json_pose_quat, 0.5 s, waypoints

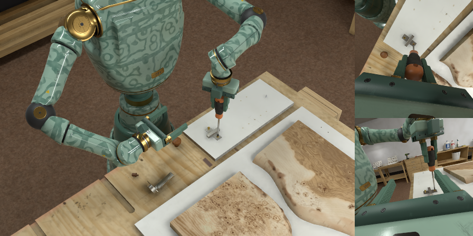R 394 -127 1062, 0 99 10, 100 0 1, 96. L 465 18 1081, 1 1 -100, 90 43 1, 31. Base. Camera 1263 -820 2274, -52 43 -74, 64 76 -1
{"right": {"position": [0.394, -0.127, 1.062], "rotation": [0.524, -0.472, -0.476, -0.525], "gripper": 0.096}, "left": {"position": [0.465, 0.018, 1.081], "rotation": [0.001, 0.534, 0.845, 0.008], "gripper": 0.031}, "base": [0.000, 0.000, 0.000]}

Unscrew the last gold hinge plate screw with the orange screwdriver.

{"left": {"position": [0.466, 0.017, 1.084], "rotation": [0.000, 0.855, 0.519, 0.009], "gripper": 0.022}}
